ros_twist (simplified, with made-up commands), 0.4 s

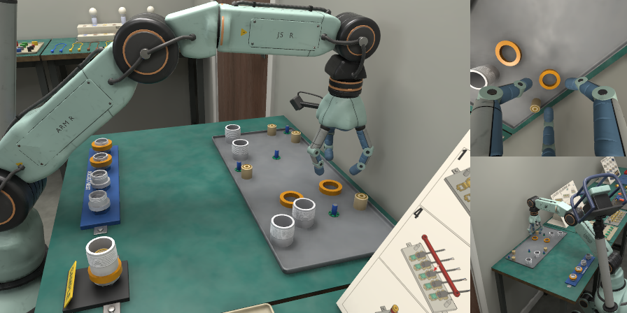R 612 -78 69, 0 0 -100, 96 29 0, 61, tips 0 -38 146, 33 19 146, -34 20 146. Base. Camera 237 -691 444, 23 86 -46, 97 -26 0

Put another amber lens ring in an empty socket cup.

twist: {linear: {x: 0.001, y: 0.000, z: -0.008}, angular: {x: 0.01, y: 0.01, z: -0.06}}
gripper: {position: 0.061}
thumb: {thumb_x: 0.000, thumb_y: 0.000, thumb_z: 0.000}
index: {index_x: 0.000, index_y: 0.000, index_z: 0.000}
middle: {middle_x: 0.000, middle_y: 0.000, middle_z: 0.000}
cmd_vel: {linear: {x: 0.000, y: 0.000}, angular: {z: 0.000}}
